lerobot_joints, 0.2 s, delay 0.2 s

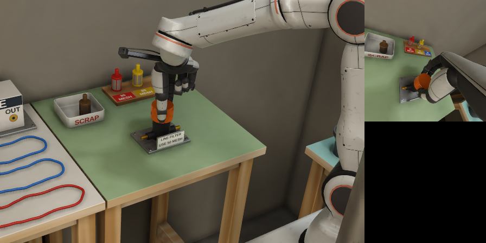R joints -23 6 114 -58 56 71, 596 121 98, -1 1 -100, 81 -59 -1, 48, tips 22 32 176, 34 101 178, 8 101 177, -14 57 88, -30 57 79. Torso joints 454. Camera -465 824 873, 68 -49 -54, -54 -84 8
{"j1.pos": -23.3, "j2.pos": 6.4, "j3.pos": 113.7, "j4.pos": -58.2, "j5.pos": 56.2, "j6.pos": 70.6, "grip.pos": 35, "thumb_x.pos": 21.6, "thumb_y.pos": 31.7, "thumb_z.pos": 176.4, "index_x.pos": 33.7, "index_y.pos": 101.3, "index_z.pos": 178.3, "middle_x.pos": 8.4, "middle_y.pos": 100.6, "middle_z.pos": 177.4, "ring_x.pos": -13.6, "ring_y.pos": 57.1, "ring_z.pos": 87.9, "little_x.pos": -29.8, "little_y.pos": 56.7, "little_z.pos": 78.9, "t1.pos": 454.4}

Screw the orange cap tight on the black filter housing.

{"j1.pos": -26.6, "j2.pos": 21.6, "j3.pos": 93.6, "j4.pos": -64.5, "j5.pos": 96.2, "j6.pos": 89.8, "grip.pos": 24, "thumb_x.pos": 25.1, "thumb_y.pos": 68.1, "thumb_z.pos": 165.6, "index_x.pos": 31.0, "index_y.pos": 79.5, "index_z.pos": 173.1, "middle_x.pos": 8.0, "middle_y.pos": 82.4, "middle_z.pos": 171.4, "ring_x.pos": -14.5, "ring_y.pos": 57.9, "ring_z.pos": 82.6, "little_x.pos": -29.8, "little_y.pos": 57.8, "little_z.pos": 74.7, "t1.pos": 454.5}
